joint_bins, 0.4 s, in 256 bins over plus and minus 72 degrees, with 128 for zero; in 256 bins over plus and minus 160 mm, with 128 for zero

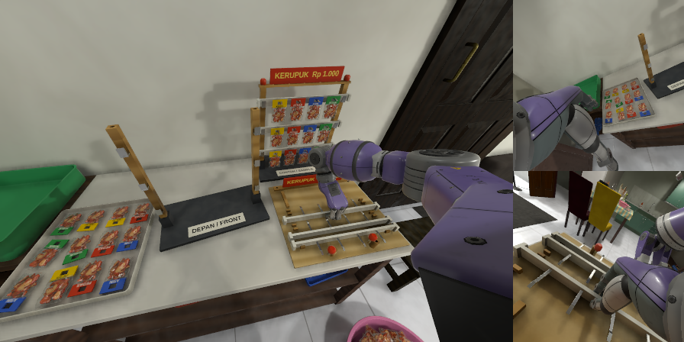R joints 80 66 -73 69 88 -103 -159, 348 -495 748, -3 -12 -99, -95 30 0, 3, tips 15 35 125, 21 54 126, 4 53 125, -13 51 122. L joints 24 85 54 130 95 -101 37, 356 343 1140, 0 0 -100, -100 0 0, 96, tips 15 12 123, 21 -106 124, 4 -106 125, -13 -107 122. Torso joints 387. Base. Head -32 40. Camera 172 -45 1276, 65 -41 -64, -53 -85 0

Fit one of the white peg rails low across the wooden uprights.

130 131 129 133 129 125 130 1 128 128 128 128 128 128 128 128 128 128 128 128 128 128 128 128 128 128 128 255 128 128 128 128 128 128 128 128 128 128 128 128 128 128 128 128 128 128
